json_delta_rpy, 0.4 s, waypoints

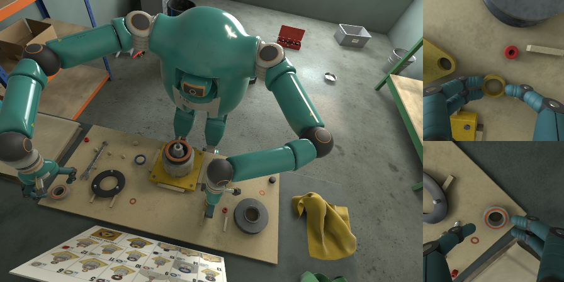R 593 -335 55, 0 0 -100, 72 -69 0, 58, tips 0 -38 136, 12 37 137, -12 37 137. L 493 160 16, 0 0 -100, 99 11 0, 32, tips 0 26 129, 12 -23 130, -12 -23 131. Base. Camera 774 139 766, -59 -4 -81, -23 97 12

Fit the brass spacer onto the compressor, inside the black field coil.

{"right": {"position": {"x": 0.1, "y": 0.0, "z": 0.0}, "thumb": {"thumb_x": 0.0, "thumb_y": -0.1, "thumb_z": 0.0}, "index": {"index_x": 0.0, "index_y": 0.2, "index_z": -0.2}, "middle": {"middle_x": 0.0, "middle_y": 0.1, "middle_z": -0.1}}, "left": {"position": {"x": 0.0, "y": 0.0, "z": 9.0}, "grip": 0.14, "thumb": {"thumb_x": 0.0, "thumb_y": -6.7, "thumb_z": -2.2}, "index": {"index_x": 0.0, "index_y": 5.9, "index_z": -2.3}, "middle": {"middle_x": 0.0, "middle_y": 5.9, "middle_z": -1.6}}, "base": {"forward": -0.2, "left": -0.1, "turn_left": 0.0}}
